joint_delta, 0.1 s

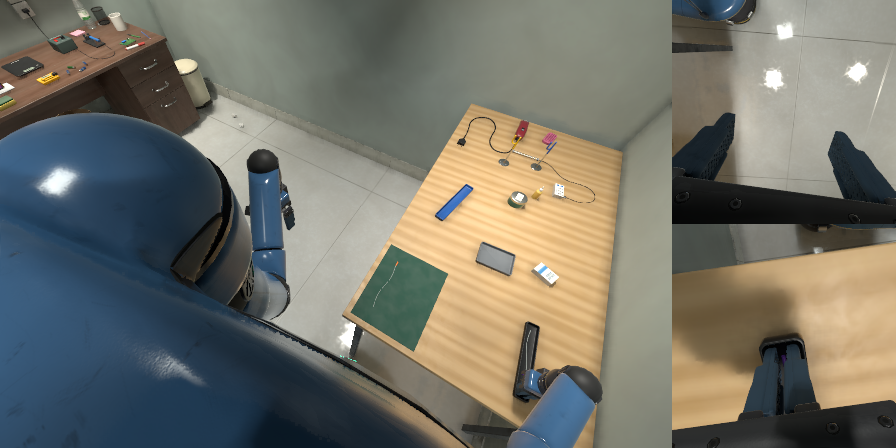R joints 19 11 63 0 -74 -28, 461 -343 16, 0 0 -100, -17 99 0, 9. L joints 45 11 102 0 -114 -45, 374 506 230, 0 0 -100, 0 100 0, 94. Torso joints 805. Base. Camera 85 45 958, 43 35 -83, 62 -78 0

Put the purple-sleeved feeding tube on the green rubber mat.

R499499499500502501491 B500500500
